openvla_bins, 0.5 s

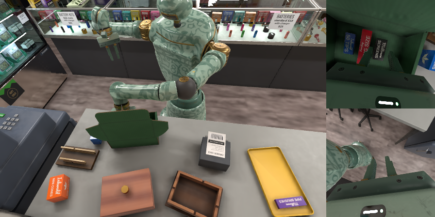R -273 -290 966, 20 82 53, -90 37 -23, 26. L -176 108 848, 9 88 46, -100 9 2, 45. Base. Camera 1601, -6 -63 -78

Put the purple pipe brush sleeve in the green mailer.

128 128 128 128 128 128 60 161 83 89 129 142 145 104 128 128 128
